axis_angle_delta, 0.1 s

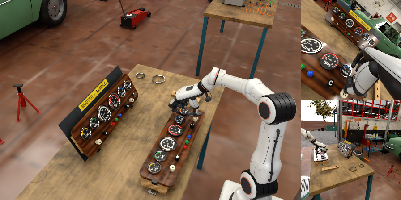R 483 -304 92, 0 0 -100, 100 10 0, 22, tips 24 36 155, 24 96 157, 9 62 105, -14 57 94, -30 55 84. Base. Camera 210 843 1114, 29 -72 -62, -92 -40 3

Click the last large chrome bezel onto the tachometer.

position: -0.9 -1.2 -0.2; rotation: 0.06 0.01 1.00 9.0; gripper: 1.9; thumb: 0.0 0.1 0.0; index: 0.0 -0.1 0.0; middle: -0.1 0.0 0.1; ring: 0.0 -0.1 0.0; little: 0.1 0.0 0.0
